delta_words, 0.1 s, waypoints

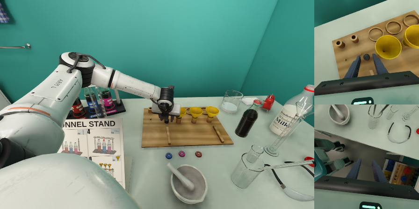R 350 330 1, -4 98 20, 98 0 18, 42. L 54 487 554, 8 87 49, 98 1 -18, 47. Base. Head 44 35. Camera 527, 0 57 82, 100 0 0

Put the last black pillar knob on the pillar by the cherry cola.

R away 1 L right 1 down 13 away 7 ccw 1 B500500500 E497500
